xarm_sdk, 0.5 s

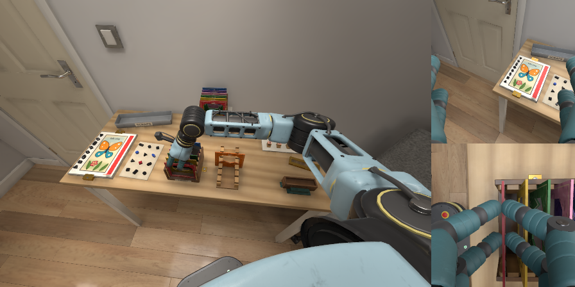R 494 -33 922, 18 36 -92, 87 -50 -2, 0, tips 19 -9 130, 19 6 130, -19 8 131, -19 -8 131. L 413 404 1244, 93 -4 -36, -4 -100 1, 112, tips 19 66 131, 19 -66 131, -19 -66 131, -19 66 131. Base. Head -24 49. Camera 124 -30 1418, 60 -27 -75, -41 -91 0
right.set_servo_cartesian([493.5, -32.5, 922.3, -178.6, -23.6, 59.4])
right.set_gripper_position(0)
right.move_thumb(18.6, -8.8, 130.3)
right.move_index(18.6, 6.1, 130.4)
right.move_middle(-18.6, 8.4, 130.9)
right.move_ring(-18.6, -7.9, 131.2)
left.set_servo_cartesian([413.1, 404.1, 1243.5, 178.3, -68.9, -0.7])
left.set_gripper_position(850)
left.move_thumb(18.6, 66.1, 131.0)
left.move_index(18.6, -66.1, 131.0)
left.move_middle(-18.6, -66.1, 131.0)
left.move_ring(-18.6, 66.2, 131.0)
base.move(0.0, 0.0, 0.0)
head.move(-23.9, 48.9)

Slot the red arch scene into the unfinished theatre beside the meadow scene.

right.set_servo_cartesian([491.0, -31.0, 944.9, -178.6, -23.6, 59.4])
right.set_gripper_position(48)
right.move_thumb(18.6, -11.3, 131.3)
right.move_index(18.6, 11.1, 130.7)
right.move_middle(-18.6, 11.9, 130.9)
right.move_ring(-18.6, -12.0, 131.2)
left.set_servo_cartesian([412.9, 404.1, 1243.6, 178.4, -69.0, -0.9])
base.move(-0.2, -0.2, 0.0)
